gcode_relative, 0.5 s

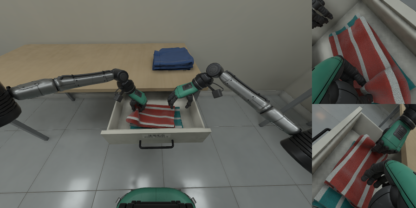R 534 -121 787, 0 1 -100, 0 100 1, 61, tips 15 9 124, 21 85 126, 4 85 125, -13 86 122, -27 88 109. L 547 105 736, 0 28 -96, 0 96 28, 2, tips 15 -34 124, 16 -58 125, 7 -45 63, -10 -43 56, -22 -41 51. Base. Head 0 35. Camera 189 0 1197, 66 0 -75, 0 -100 0

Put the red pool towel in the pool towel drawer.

T1 G91 G1 X0.0 Y0.0 Z0.0 A0.0 B0.0 C0.0 S61.0
T2 G91 G1 X0.0 Y10.9 Z-5.9 A7.2 B0.1 C0.0 S0.0
